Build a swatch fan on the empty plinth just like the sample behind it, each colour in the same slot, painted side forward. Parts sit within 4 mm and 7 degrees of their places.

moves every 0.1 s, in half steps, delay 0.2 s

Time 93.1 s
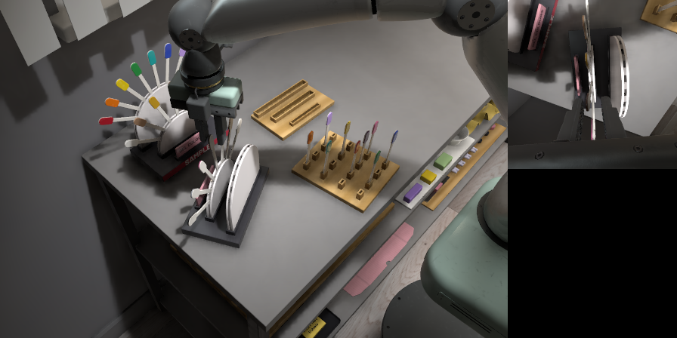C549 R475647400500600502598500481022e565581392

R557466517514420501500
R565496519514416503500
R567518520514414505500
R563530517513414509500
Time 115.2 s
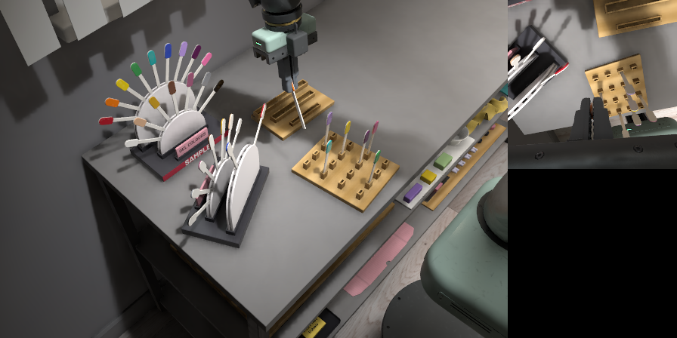C549 R508649430510598481588500547003e580573397

R460496503476584498500
R456502496478578500500
R461514487484558501500
R472524478490536501500
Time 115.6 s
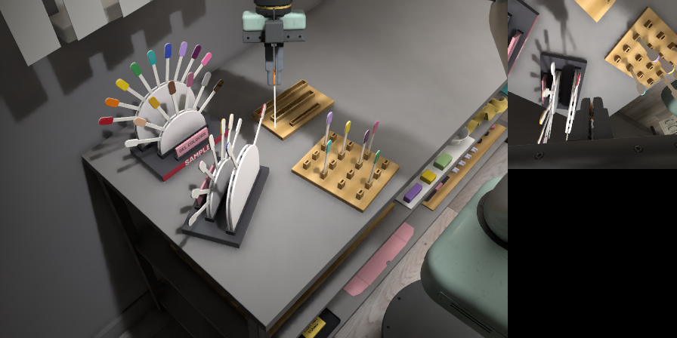C549 R499648430494593463599500487003e575576401

R484522477496516502500
R493514485
R499506494500500502500
hold
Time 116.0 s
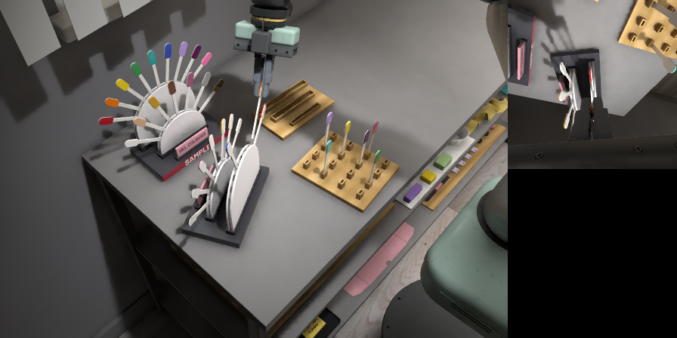C549 R495652426487591460595500470003e575576401

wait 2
R500500498
R500504498
R500506496
R499508494
